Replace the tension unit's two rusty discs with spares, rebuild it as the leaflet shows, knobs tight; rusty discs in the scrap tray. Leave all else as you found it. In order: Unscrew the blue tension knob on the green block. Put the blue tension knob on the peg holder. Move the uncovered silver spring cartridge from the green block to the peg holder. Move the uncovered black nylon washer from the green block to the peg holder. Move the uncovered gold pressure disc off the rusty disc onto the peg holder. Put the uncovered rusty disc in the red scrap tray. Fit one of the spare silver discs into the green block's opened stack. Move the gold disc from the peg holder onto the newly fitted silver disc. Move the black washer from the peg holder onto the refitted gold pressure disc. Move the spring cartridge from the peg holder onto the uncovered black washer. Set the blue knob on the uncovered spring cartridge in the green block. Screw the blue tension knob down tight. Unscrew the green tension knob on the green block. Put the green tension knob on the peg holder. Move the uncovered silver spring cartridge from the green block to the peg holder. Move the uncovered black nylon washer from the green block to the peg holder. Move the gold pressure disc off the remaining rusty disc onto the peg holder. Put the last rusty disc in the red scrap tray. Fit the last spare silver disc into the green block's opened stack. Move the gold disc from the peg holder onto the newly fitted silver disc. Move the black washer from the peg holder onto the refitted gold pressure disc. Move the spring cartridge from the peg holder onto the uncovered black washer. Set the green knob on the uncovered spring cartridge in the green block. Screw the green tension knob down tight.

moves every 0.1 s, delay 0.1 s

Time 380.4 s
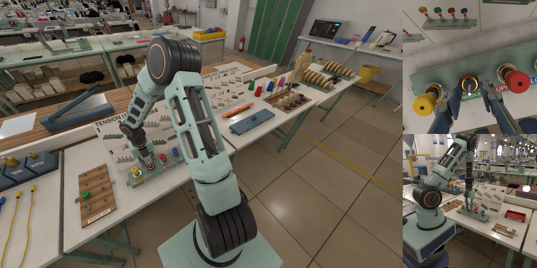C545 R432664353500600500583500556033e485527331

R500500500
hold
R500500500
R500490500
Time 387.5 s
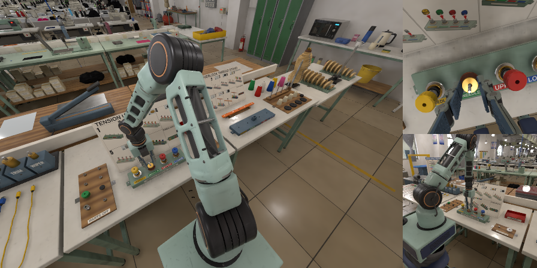C545 R432658353500600500583500556031e488525329

R495464496
R488472490
R478482482
R467490473
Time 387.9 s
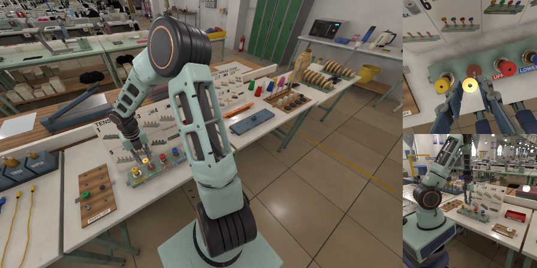C545 R426646349500600500583500556031e489519323

R461497467
R458504464e473509496
R459511465
R460518466
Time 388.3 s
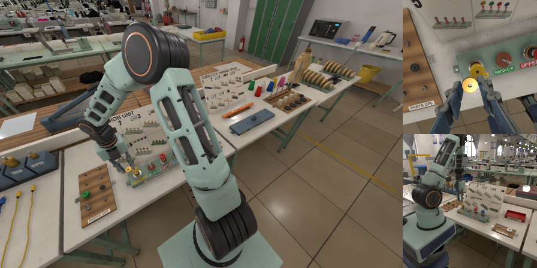C545 R409647334501600500583499556031e476523320

R462523467
R463528468
R465530471
R467531472
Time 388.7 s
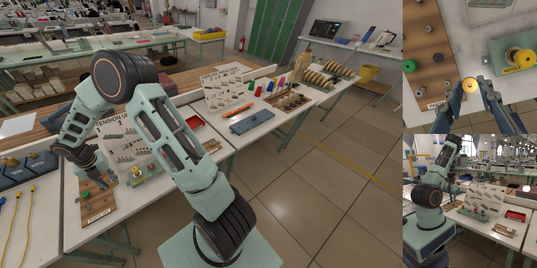C545 R395657321501600500583499556031e464530318

R475526478
R484517486
R492508493
hold
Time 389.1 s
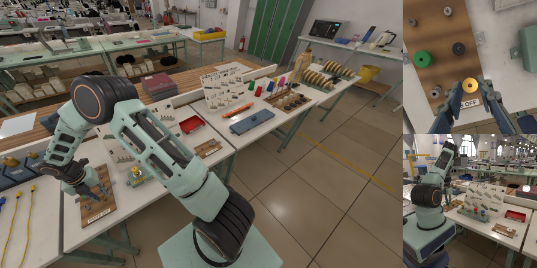C545 R385667313501600500583499556031e451539315

R500500500499500501500
hold
hold
R500505500e498504503
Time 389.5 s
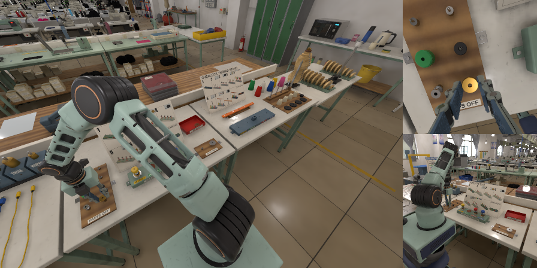C545 R385667313500600500583500556031e451539315

R500510500e496507503
R499511500e496507502
R499508500e497505501
R500504500e498503500
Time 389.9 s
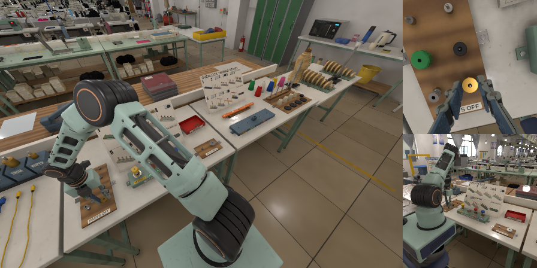C545 R384671313500600499583500556031e450542316

Re499501500
hold
hold
R501502500500500500510
hold
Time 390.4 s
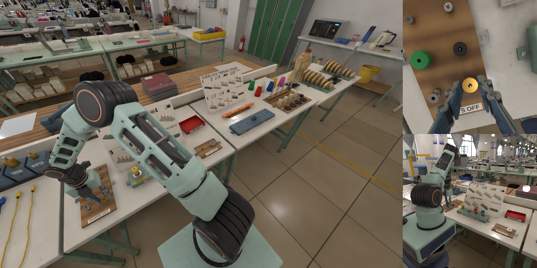C545 R384671313500600500583500556031e450542316

hold
hold
R500498500
R502489502
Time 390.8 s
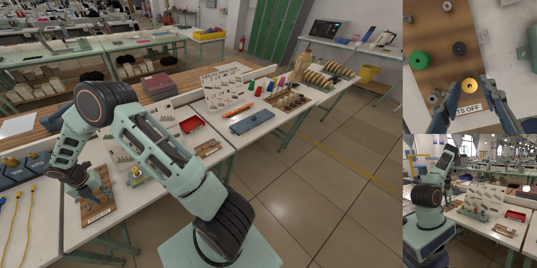C545 R385672313500600500583500556041e450542316

R506478505
R515469513
R525466521
R531467527
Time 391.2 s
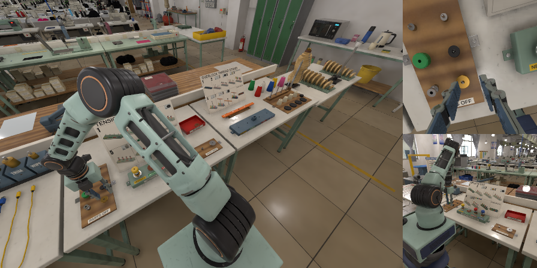C545 R391659318499600500583501556041e459533317

R535468530500500499510e537476508
R537473532e537479507
R539478533e536482506
R540486534
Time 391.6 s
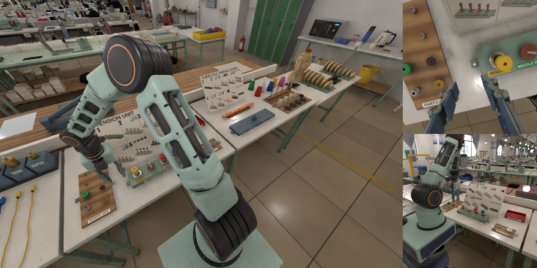C545 R407647332499600500583500556051e476523320

R542493537
R542502536
R541509534
R533519528
